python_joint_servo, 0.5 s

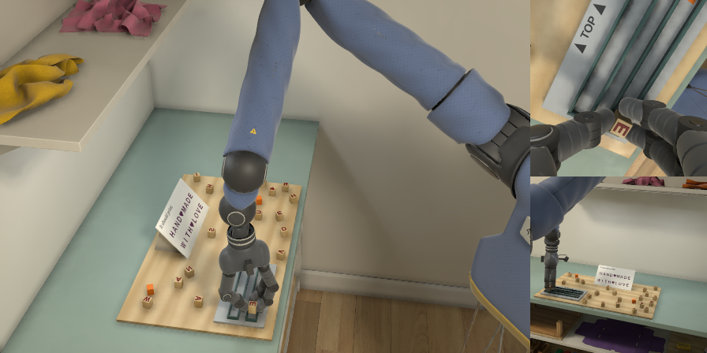R joints -43 135 19 124 -45 15 -19, 589 -385 851, -8 6 -99, -99 14 9, 6, tips 0 -15 176, 15 9 176, -15 17 178. Torso joints 621. Base. Camera 1017 576 1920, -36 -74 -57, -90 43 1
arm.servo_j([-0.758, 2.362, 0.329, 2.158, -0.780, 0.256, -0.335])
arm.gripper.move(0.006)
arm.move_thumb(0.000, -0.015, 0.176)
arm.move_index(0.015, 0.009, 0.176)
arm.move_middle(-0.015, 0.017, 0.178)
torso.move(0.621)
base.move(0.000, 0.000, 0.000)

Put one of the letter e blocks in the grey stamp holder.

arm.servo_j([-0.786, 2.377, 0.341, 2.150, -0.767, 0.246, -0.329])
arm.gripper.move(0.000)
arm.move_thumb(0.000, -0.010, 0.174)
arm.move_index(0.015, 0.008, 0.176)
arm.move_middle(-0.015, 0.006, 0.174)
